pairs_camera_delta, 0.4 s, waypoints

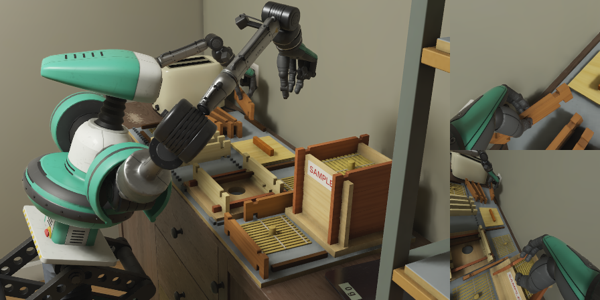R 153 -141 1441, 0 91 41, 49 -36 79, 31, tips 15 24 124, 24 70 125, 6 69 125, -10 40 66, -21 39 59. L 68 -189 2149, 0 91 40, -98 9 -19, 8, tips 15 -35 124, 22 -58 126, 5 -58 125, -10 -40 66, -21 -39 60. Base. Camera 842, 0 -91 -41

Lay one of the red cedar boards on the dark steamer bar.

R: position x=+0 y=+0 z=+0 grip=+1 thumb thumb_x=+0 thumb_y=+0 thumb_z=+0 index index_x=+0 index_y=+0 index_z=+0 middle middle_x=+0 middle_y=+0 middle_z=+0 ring ring_x=+0 ring_y=+0 ring_z=-1 little little_x=+0 little_y=+0 little_z=+0 | L: position x=-14 y=+5 z=-96 rotation rx=+0.3 ry=+15.8 rz=+6.9 grip=-8 thumb thumb_x=+2 thumb_y=-11 thumb_z=-4 index index_x=+0 index_y=+6 index_z=-2 middle middle_x=+1 middle_y=+4 middle_z=-2 ring ring_x=+0 ring_y=-1 ring_z=+0 little little_x=+0 little_y=+0 little_z=+0 | base forward=+0 left=+0 turn_left=+0.0
